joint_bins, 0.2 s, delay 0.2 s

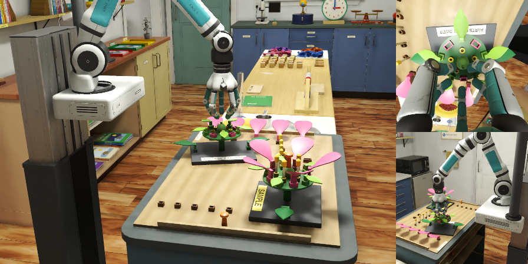R joints -18 19 121 0 41 -122, 475 135 158, -1 0 -100, -76 65 1, 45, tips 0 -31 146, 29 -9 146, 18 25 146, -18 25 146, -29 -9 146. Torso joints 786. Base. Camera 770 -1396 634, -23 92 -33, 97 23 -3

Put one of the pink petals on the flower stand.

117 140 116 154 122 177 74 128 128 128 128 128 128 128 128 128 128 128 128 128 128 128 128 128 128 128
